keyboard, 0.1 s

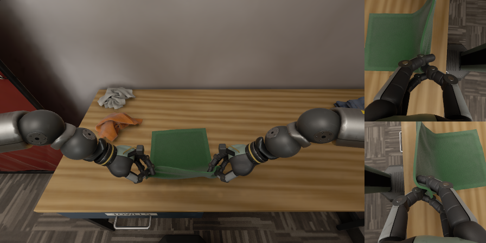R 113 521 236, -56 83 6, 2 -6 100, 0, tips 0 -4 144, 23 -8 143, 0 14 148, -23 -6 142. L -117 521 233, 56 83 7, 2 7 -100, 0, tips 0 0 142, 23 10 142, 0 -17 149, -23 4 142. Base. Head 0 49. Camera 1444, 0 75 66, 100 0 0

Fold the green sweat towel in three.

R> a1 f2 w7 k1 L> a1 f2 w5 k1
